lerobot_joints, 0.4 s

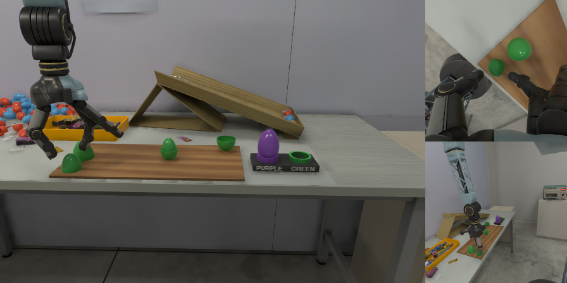R joints -13 84 0 105 0 -9 53, 520 109 72, 0 0 -100, 77 -64 0, 52, tips 0 -39 176, 30 125 157, 0 36 178, -30 124 158. Torso joints 909. Camera -148 -324 355, 93 10 -35, 11 -99 1
{"j1.pos": -13.0, "j2.pos": 83.6, "j3.pos": 0.2, "j4.pos": 105.4, "j5.pos": -0.1, "j6.pos": -9.2, "j7.pos": 52.9, "grip.pos": 34, "thumb_x.pos": 0.0, "thumb_y.pos": -38.7, "thumb_z.pos": 176.3, "index_x.pos": 30.3, "index_y.pos": 124.8, "index_z.pos": 156.8, "middle_x.pos": 0.0, "middle_y.pos": 36.3, "middle_z.pos": 178.4, "ring_x.pos": -30.3, "ring_y.pos": 123.9, "ring_z.pos": 157.8, "t1.pos": 909.1}

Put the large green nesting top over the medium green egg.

{"j1.pos": -13.0, "j2.pos": 87.3, "j3.pos": 0.2, "j4.pos": 101.8, "j5.pos": 0.2, "j6.pos": -9.5, "j7.pos": 52.6, "grip.pos": 26, "thumb_x.pos": 0.0, "thumb_y.pos": -31.1, "thumb_z.pos": 176.3, "index_x.pos": 30.3, "index_y.pos": 125.0, "index_z.pos": 157.2, "middle_x.pos": 0.0, "middle_y.pos": 28.8, "middle_z.pos": 178.4, "ring_x.pos": -30.3, "ring_y.pos": 124.6, "ring_z.pos": 157.0, "t1.pos": 909.2}
